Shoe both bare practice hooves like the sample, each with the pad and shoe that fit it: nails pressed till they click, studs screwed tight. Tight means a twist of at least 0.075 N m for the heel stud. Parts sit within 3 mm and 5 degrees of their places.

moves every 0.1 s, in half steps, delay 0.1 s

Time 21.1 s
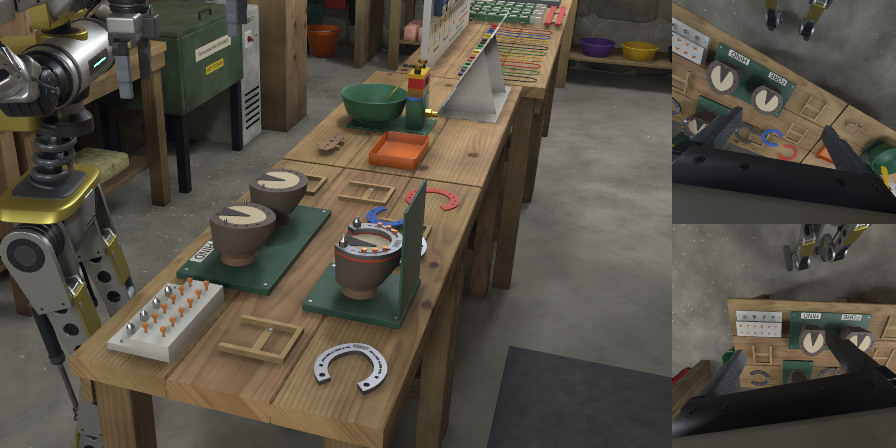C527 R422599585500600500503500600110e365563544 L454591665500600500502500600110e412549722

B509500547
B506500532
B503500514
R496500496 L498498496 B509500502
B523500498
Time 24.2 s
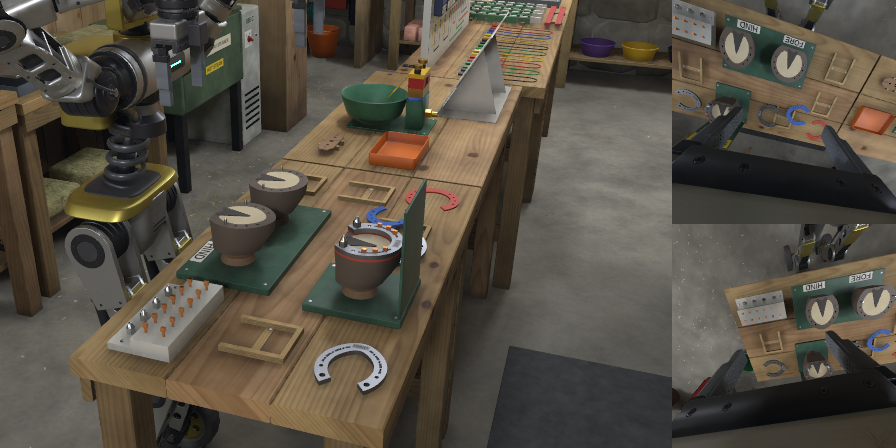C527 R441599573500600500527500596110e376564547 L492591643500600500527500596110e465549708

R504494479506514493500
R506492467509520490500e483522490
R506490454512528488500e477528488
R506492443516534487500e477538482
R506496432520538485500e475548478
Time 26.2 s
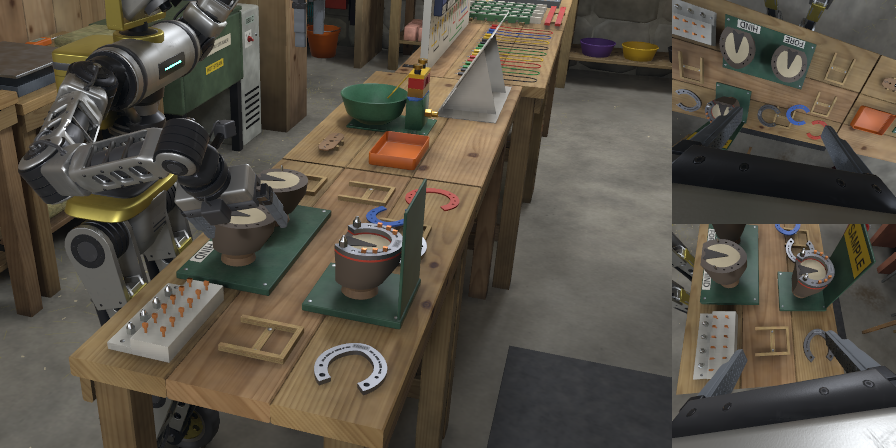C527 R477639524529580552596479479110e406617533 L492591643500600500527500596110e465549708

R576518524491516530500e588472523
R568506521486516528500e582466528
R557494513478518525500e572462530 Le499498498
R549486503473518523500e564458534
R541478494469520520500e560456533
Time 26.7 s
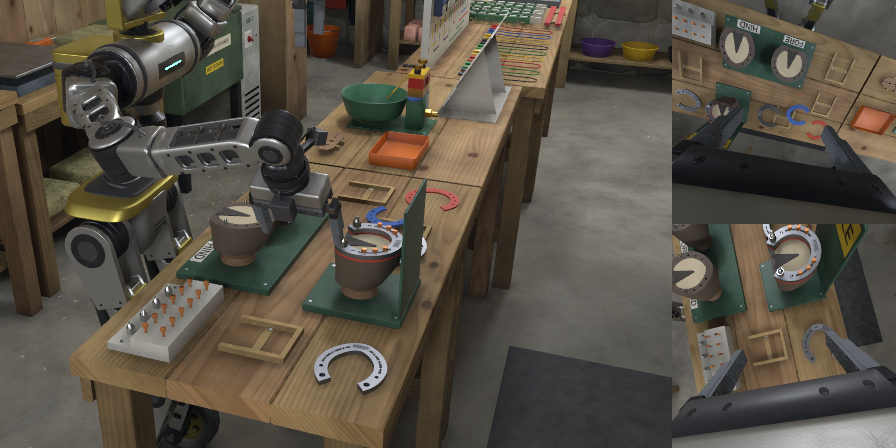C527 R496641529512592537593502464110e428607541 L492591643500600500527500596110e465549708

R533474486467522519500e548458536
R524472481468522516500
R517470480472518510500
R509474481475516508500
R506478484481512506500
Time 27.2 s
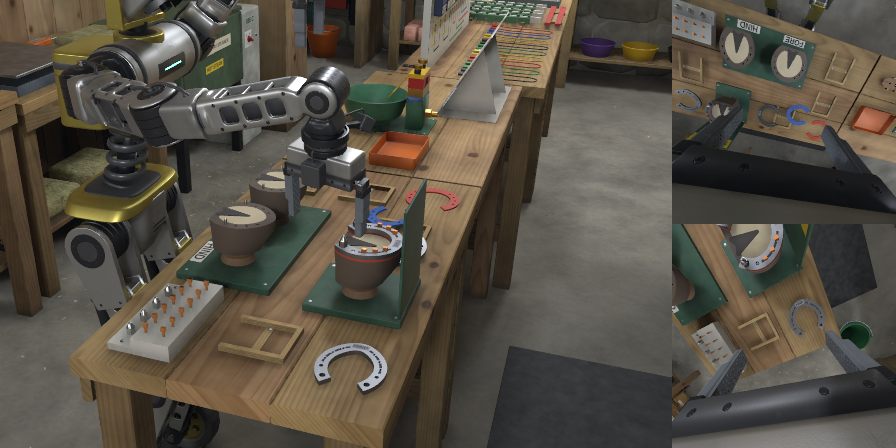C527 R503634525502600508584502446110e439598550 L492591643500600500527500596110e465549708

R505484491488508503500
hold
hold
hold
R500512500500500500460 L510508502500492500460
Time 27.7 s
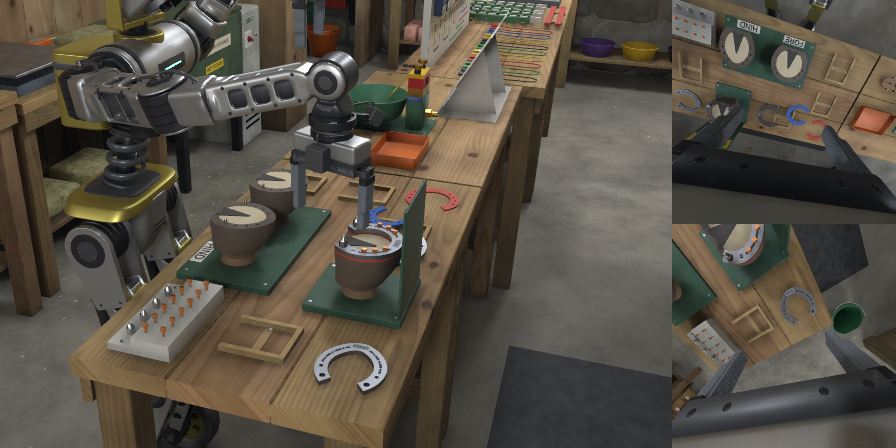C527 R504631523500600500581500441110e440596551 L492591643500600500527500596110e465549708

R500528500500500500460 L523516508499480498460
R500552500500500500460 L540532513497466499460
R500576500500500500461 L555546518497452499468
R502590499 L565556520497444499500
R502598499 L565560520495442498500e517514508
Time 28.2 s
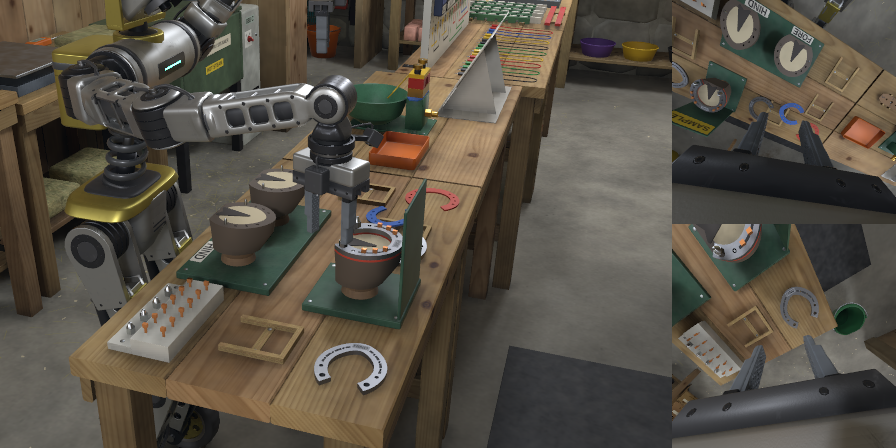C527 R504645523500600500581500441038e437605547 L502600646501600499496501600038e469552710

R500600500 L566562522495442498500e524522510
R498600501 L566564522495444498500e535534511
R499598498 L565568520496444500500e543544514
R500594500500498500500 L563570521496444500500e543548514
R500584500 L561572520496446500500e537548510
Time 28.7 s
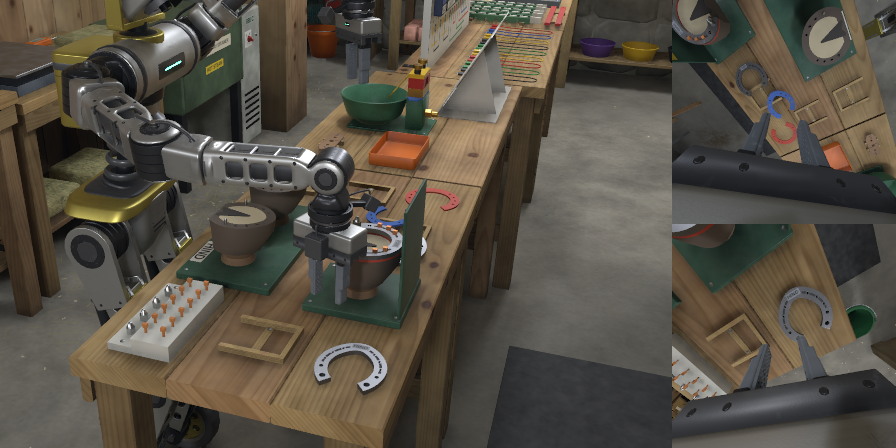C527 R504672523500600500581500442038e436617546 L520618652503600496444505583038e478562714

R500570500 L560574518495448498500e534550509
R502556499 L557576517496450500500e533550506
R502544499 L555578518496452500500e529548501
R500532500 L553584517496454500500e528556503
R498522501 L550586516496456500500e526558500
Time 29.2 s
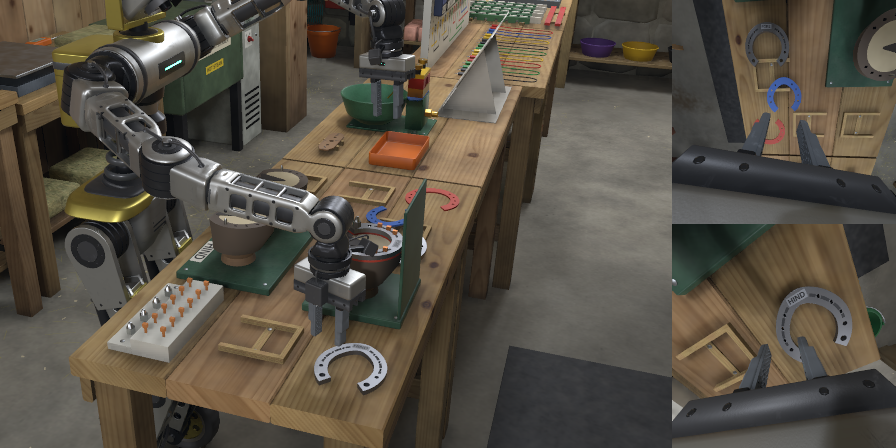C527 R504688523500600500581500442038e437623549 L535637656506600494414508550038e486573715

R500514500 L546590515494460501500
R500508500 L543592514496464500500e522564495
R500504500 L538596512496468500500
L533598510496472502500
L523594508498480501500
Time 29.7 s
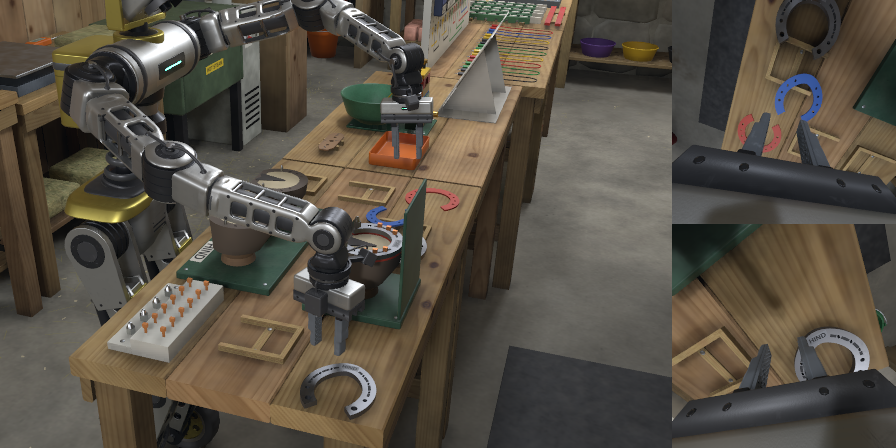C527 R504692523500600500582500442038e438625550 L548666661507599491401508512038e493595712

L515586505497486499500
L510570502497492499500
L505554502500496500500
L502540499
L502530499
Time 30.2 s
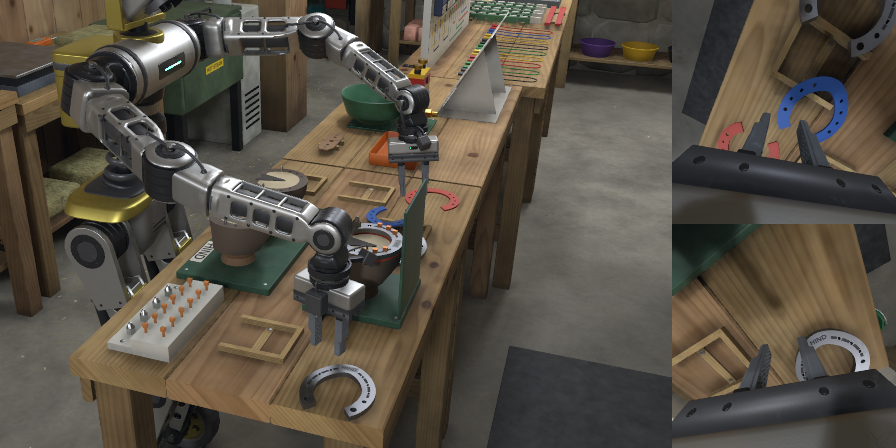C527 R504692523500600500582500442038e438625550 L552686662508599491400508502038e494607708

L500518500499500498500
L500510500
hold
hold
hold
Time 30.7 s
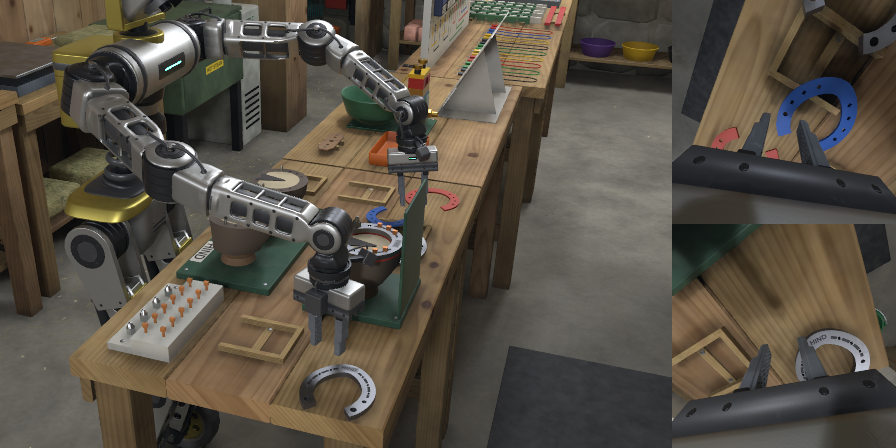C527 R504692523500600500582500442038e438625550 L552689662509599491400509502038e494608708

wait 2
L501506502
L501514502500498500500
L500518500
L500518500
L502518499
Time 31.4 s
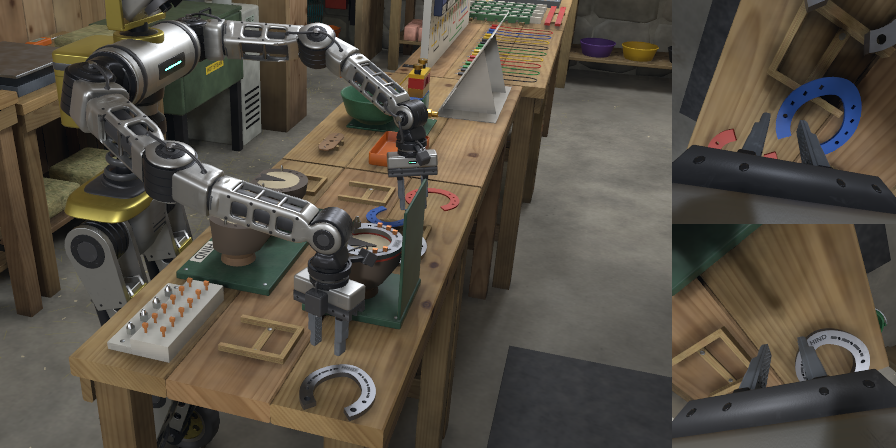C527 R504692523500600500582500442038e438625550 L552693662508599491400509501038e494610708

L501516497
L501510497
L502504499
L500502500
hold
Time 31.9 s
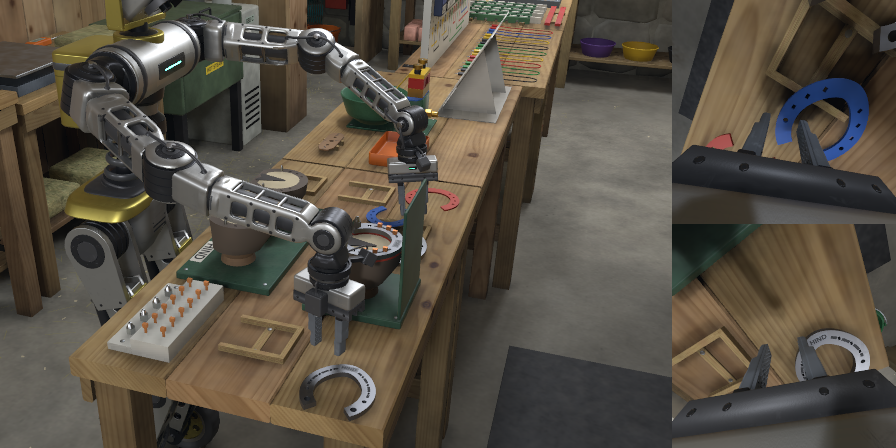C527 R504692523500600500582500442038e438625550 L552695662509599491400509501038e494613706

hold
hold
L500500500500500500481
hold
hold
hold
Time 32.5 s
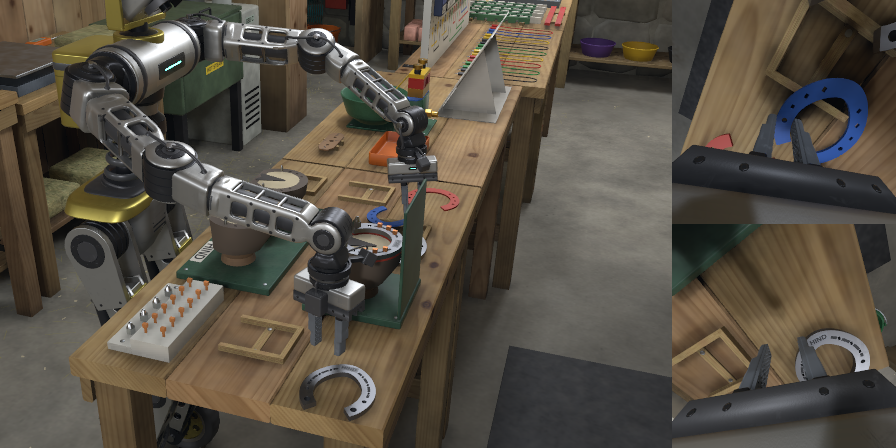C527 R504692523500600500582500442038e438625550 L552695662509599491400509501023e494613706

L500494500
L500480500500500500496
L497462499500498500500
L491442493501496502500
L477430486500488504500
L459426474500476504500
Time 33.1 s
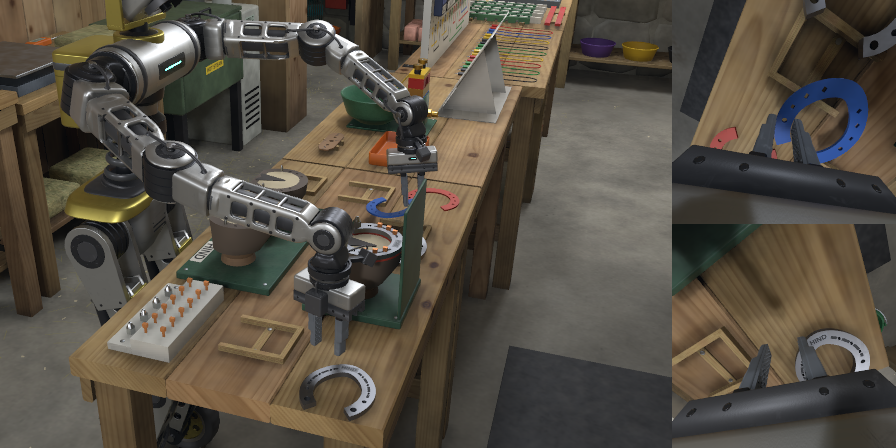C527 R504692523500600500582500442038e438625550 L551685661508599491400508498023e494604709

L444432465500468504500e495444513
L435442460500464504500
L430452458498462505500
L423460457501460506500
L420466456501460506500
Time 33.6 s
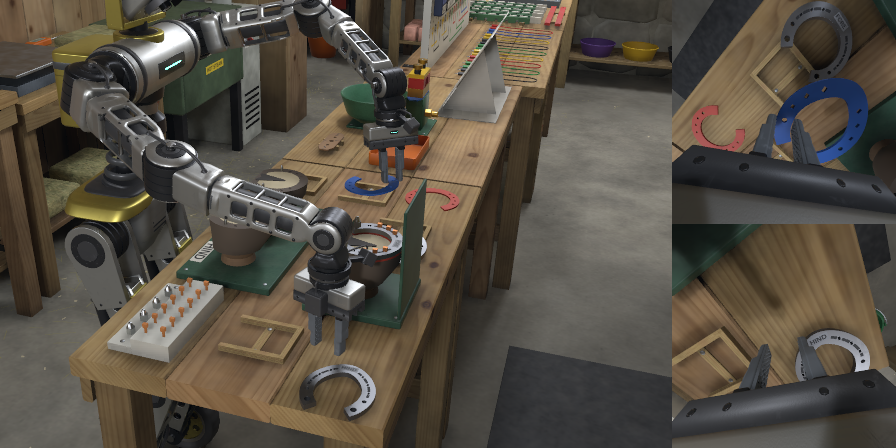C527 R504692523500600500582500442038e438625550 L534669650507599493406504466023e492588710

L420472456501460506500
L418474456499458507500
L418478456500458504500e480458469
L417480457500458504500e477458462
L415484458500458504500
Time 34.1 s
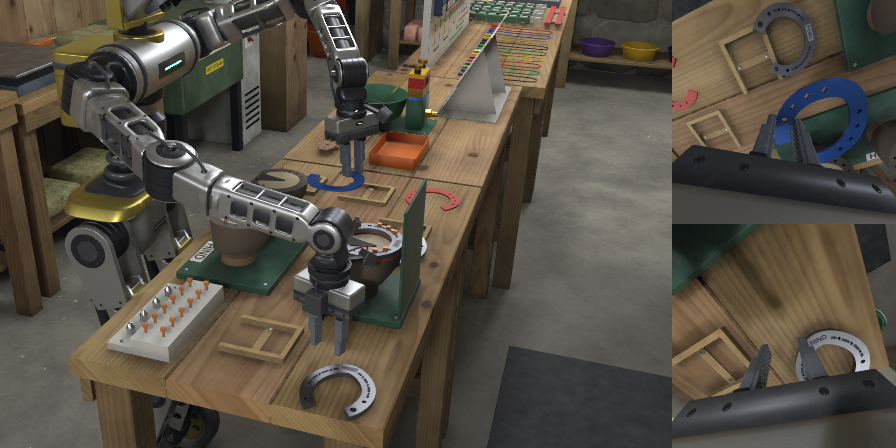C527 R504692523500600500582500442038e438625550 L511661638505600495426500433023e487577703

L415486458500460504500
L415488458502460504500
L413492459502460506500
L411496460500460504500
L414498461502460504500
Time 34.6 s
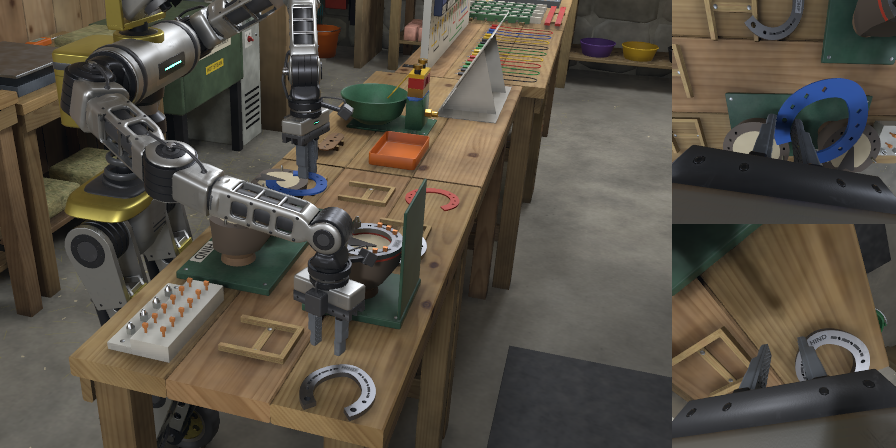C527 R504692523500600500582500442038e438625550 L487658627502600498457499410023e479569690

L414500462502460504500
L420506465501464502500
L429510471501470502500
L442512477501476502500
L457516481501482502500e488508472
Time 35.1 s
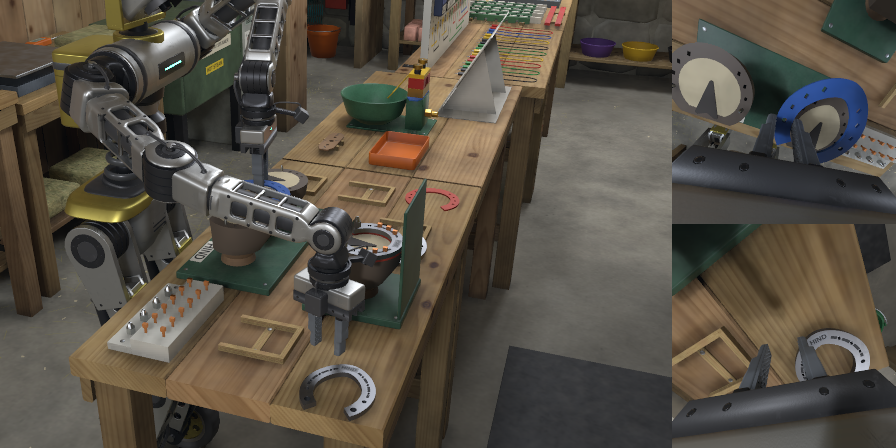C527 R504692523500600500582500442038e438625550 L465660617501600500489500401023e469565677

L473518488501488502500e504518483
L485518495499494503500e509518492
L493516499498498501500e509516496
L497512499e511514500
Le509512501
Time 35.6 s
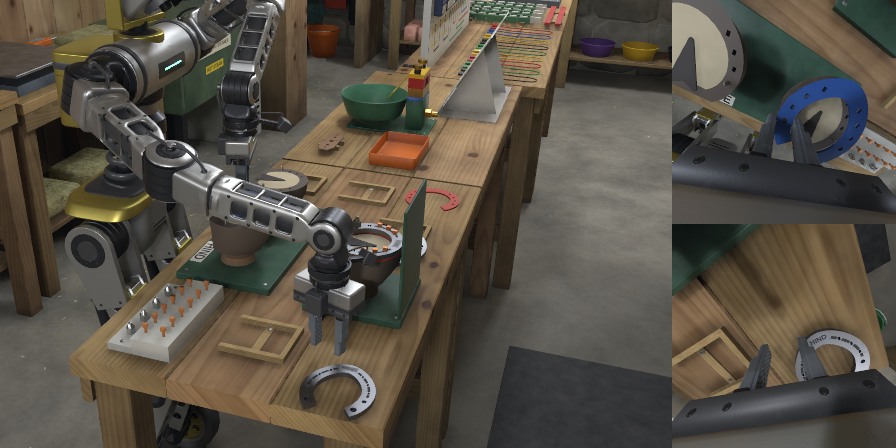C527 R504692523500600500582500442038e438625550 L459665615500600500497500400023e471570674

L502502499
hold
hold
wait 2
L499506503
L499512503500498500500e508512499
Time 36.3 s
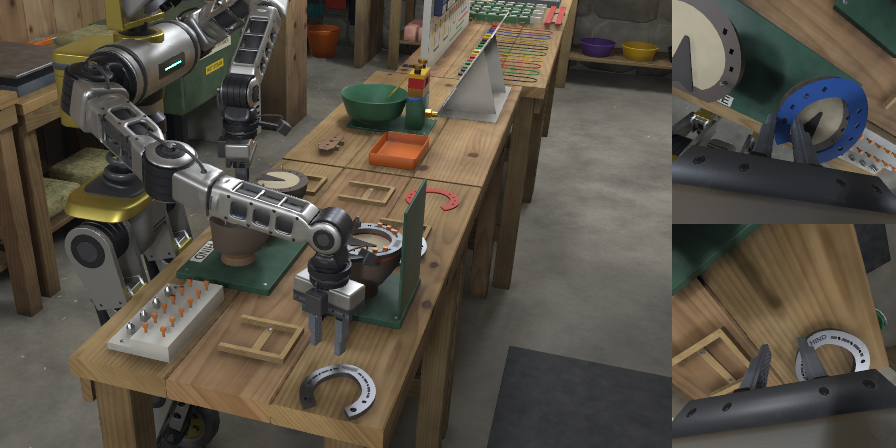C527 R504692523500600500582500442038e438625550 L459665615500600500497500400023e471570674

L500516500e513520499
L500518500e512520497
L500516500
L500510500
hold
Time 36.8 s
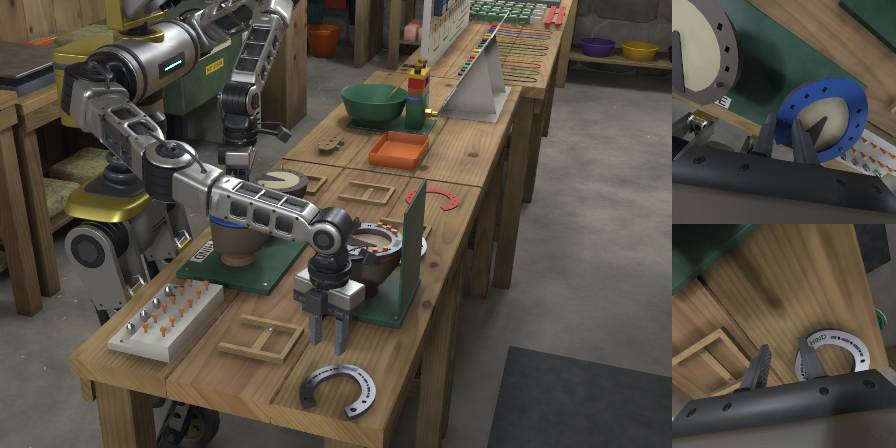C527 R504692523500600500582500442038e438625550 L459669615500600500498500400023e474574674

hold
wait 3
R494500492500504500500 L500502500500500500511
R486500482500508500500 L500500500
R477500473500512500500 L500488500
R474498465500516500500 L501474502500500500504
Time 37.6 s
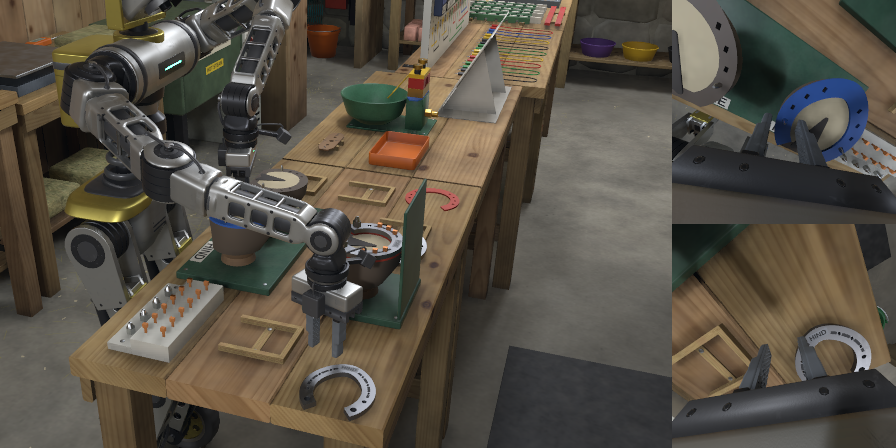C527 R502692520500600500579500439038e436625548 L459669615500600500498500400034e474574674

R474498465500516500500 L512468512500498500500
R477500471500514500500 L525468524500496500500
R482500477500510500500 L548474542500492500500
R486500482500508500500 L566482559500488500500
R491500489 L575490568500486500500
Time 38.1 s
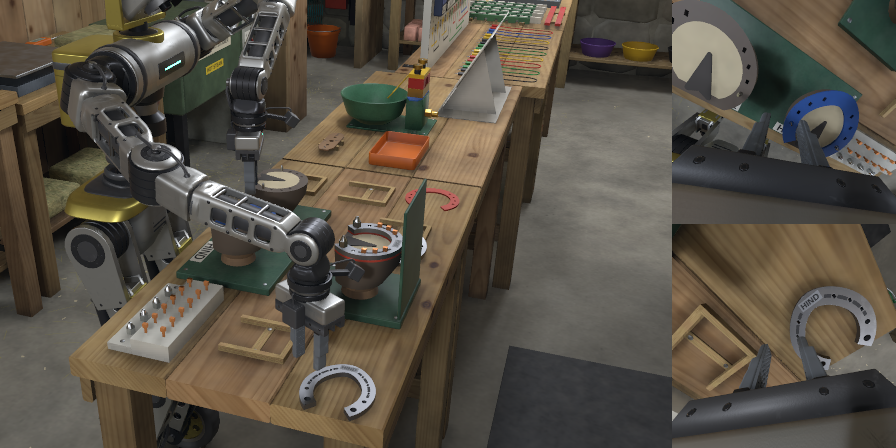C527 R495692512500600500571500429038e433624546 L467662622500600500503500400038e478569686

R495500493500502500500 L578496571502486499500
L578500571502486499500
L575504570500486500500
L577508569500486500500
L578508571500486500500
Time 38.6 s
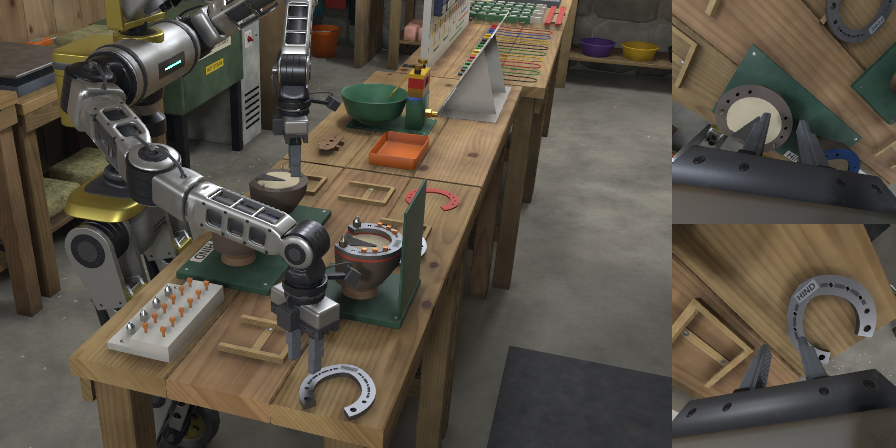C527 R494692511500600500569500428038e432624545 L486661640500600500515500401038e482569702

L577510569500486500500e519530570
L575512570502488499500e522546573
L577516569502486499500e518550568
L577516569500486500500e512552564
L575518570500486500500e507544553
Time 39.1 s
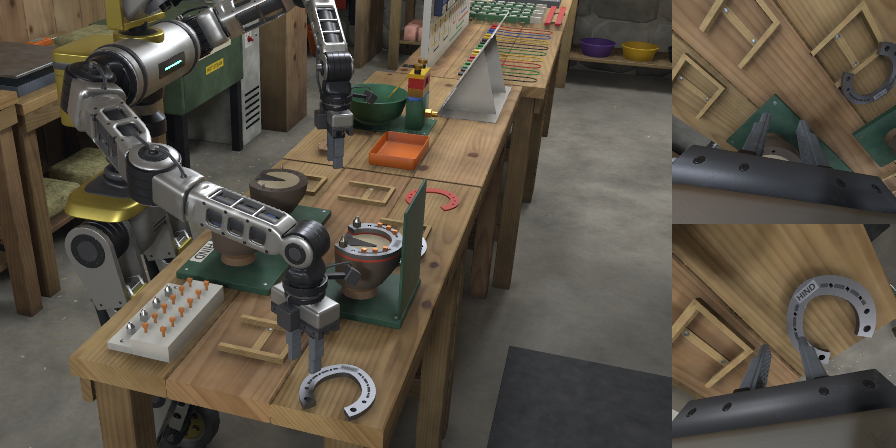C527 R494692511500600500570500428038e432624545 L510665662500600500529500404038e488582726

L575520570502486499500e504534540
L576522567502486499500e504542535
L575526568500486500500e504542529
L575528568499488498500e502534521
L574530566501488497500
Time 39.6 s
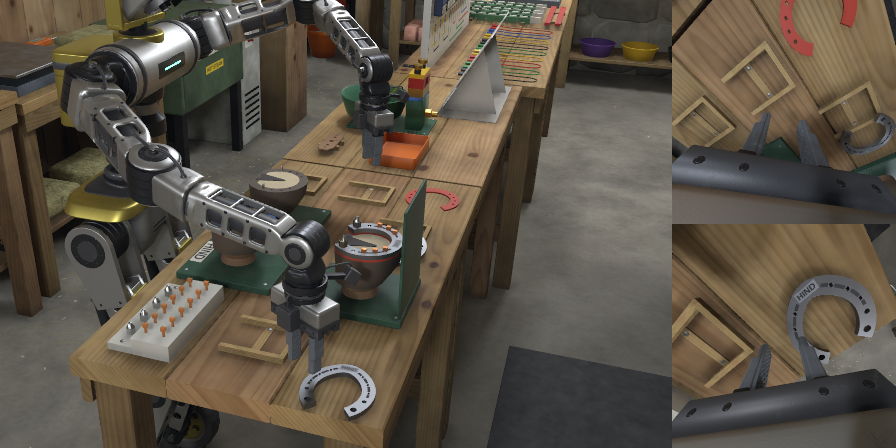C527 R494692511500600500570500428038e432624546 L531671681499600500542500409038e489592735

L571536565502486499500
L570542562500488500500
L559544553499490498500
L548546541499492498500
L533544527499494498500
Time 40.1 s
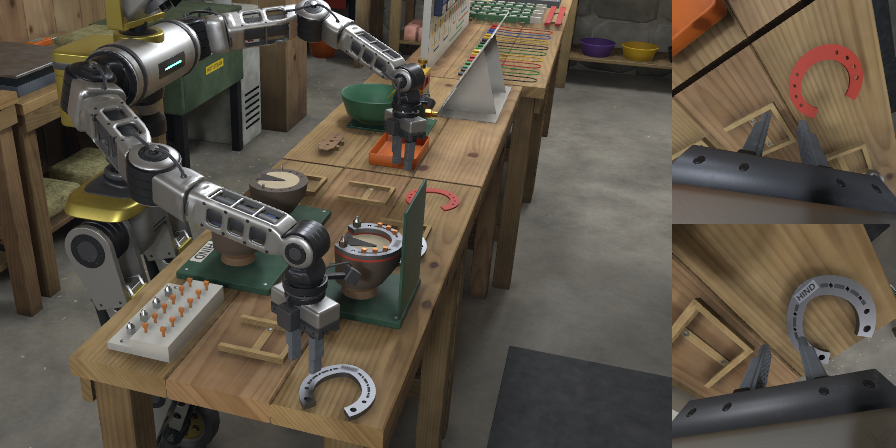C527 R495692511500600500569500428038e432624545 L549682698500600500552500414038e492604732

L520540517502496499500
L510532509502498499500
L503524503
L500516500
L502510499
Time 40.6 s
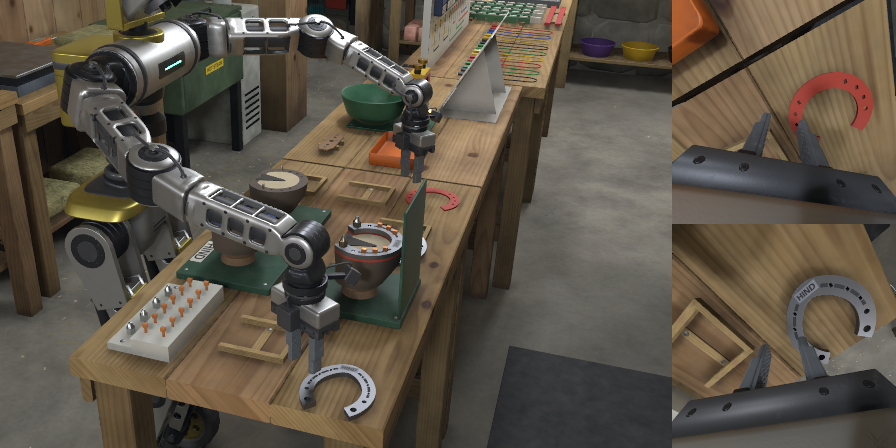C527 R494692511500600500569500428038e432624546 L553691701500600500554500416038e493610729

hold
hold
hold
B503500500
B511500500
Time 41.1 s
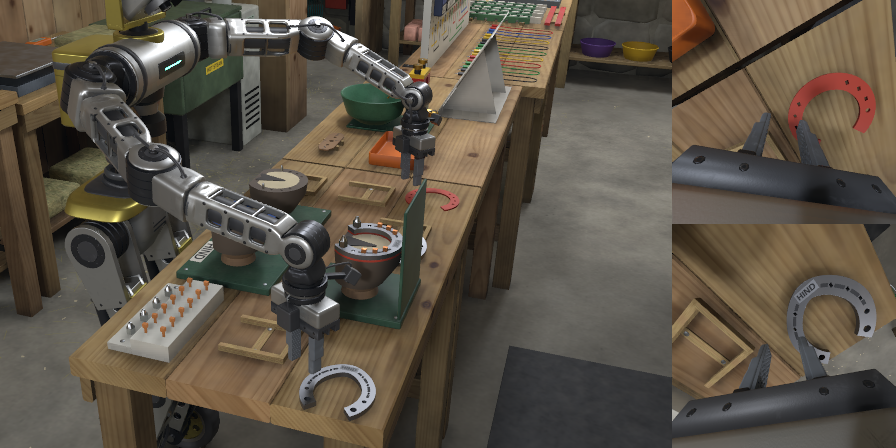C527 R495692511500600500569500428038e433624545 L554692701500600500554500416038e493610729

R502500499 B517500500
B514500500
hold
hold
hold
